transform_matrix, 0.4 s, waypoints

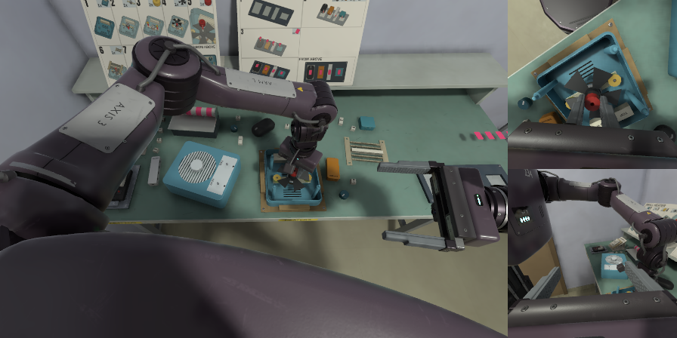R 310 -168 362, -4 98 -21, 100 5 5, 110. L 488 -26 92, 0 0 -100, 36 93 0, 24. Base. Camera 120 14 703, 49 12 -86, 24 -97 0
right matrix: -0.056 0.997 -0.044 0.310 0.210 0.055 0.976 -0.168 0.976 0.045 -0.212 0.362; gripper: 0.110
left matrix: -0.935 0.356 0.000 0.488 0.356 0.935 0.002 -0.026 0.001 0.001 -1.000 0.092; gripper: 0.024
base: 0.000 0.000 0.000

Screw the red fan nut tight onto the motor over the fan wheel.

right matrix: -0.056 0.997 -0.044 0.310 0.211 0.055 0.976 -0.168 0.976 0.046 -0.214 0.362
left matrix: -0.248 0.969 -0.001 0.489 0.969 0.248 0.000 -0.025 0.000 0.000 -1.000 0.091; gripper: 0.018
